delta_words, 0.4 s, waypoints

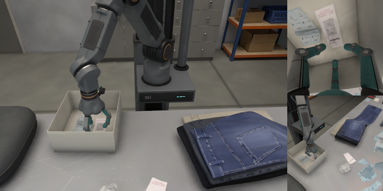R -194 601 628, 0 100 0, 68 0 -74, 55, tips 0 -36 147, 30 18 147, -31 18 147. Camera 664, 0 58 81, 100 0 0

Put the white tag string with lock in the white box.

R right 4 up 99 away 7 tipaway 0 open 1t500500500i500500500m500500500
